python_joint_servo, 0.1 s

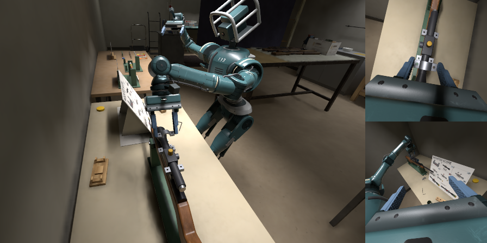R joints 75 84 -24 121 -46 65 -5, 343 -219 472, 46 81 -36, 85 -52 -8, 110. L joints 100 44 -82 50 -123 107 88, 573 516 273, 1 47 -88, 100 0 1, 57. Torso joints 334. Base. Camera 699 972 629, -31 -77 -55, -94 33 7
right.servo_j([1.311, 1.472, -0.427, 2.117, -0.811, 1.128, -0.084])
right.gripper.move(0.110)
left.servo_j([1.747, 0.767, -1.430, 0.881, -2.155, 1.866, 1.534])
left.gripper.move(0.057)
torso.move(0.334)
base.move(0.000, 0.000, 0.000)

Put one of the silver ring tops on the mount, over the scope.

left.servo_j([1.728, 0.780, -1.431, 0.885, -2.155, 1.846, 1.535])
left.gripper.move(0.047)
